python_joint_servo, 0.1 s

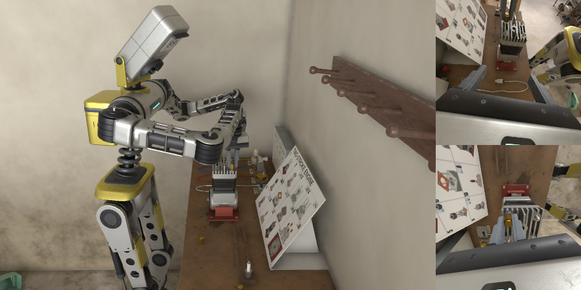R joints 80 6 -84 93 -100 95 154, 387 50 224, 1 0 -100, -93 -37 -1, 16. L joints 4 55 9 107 -72 97 -68, 353 281 250, -1 -77 -64, -100 1 0, 90. Torso joints 483. Base. Camera 522 -1214 830, -14 91 -38, 99 15 1
right.servo_j([1.401, 0.109, -1.463, 1.619, -1.741, 1.664, 2.679])
right.gripper.move(0.016)
left.servo_j([0.075, 0.957, 0.159, 1.862, -1.253, 1.694, -1.187])
left.gripper.move(0.090)
torso.move(0.483)
base.move(0.000, 0.000, 0.000)

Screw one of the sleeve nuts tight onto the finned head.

right.gripper.move(0.031)
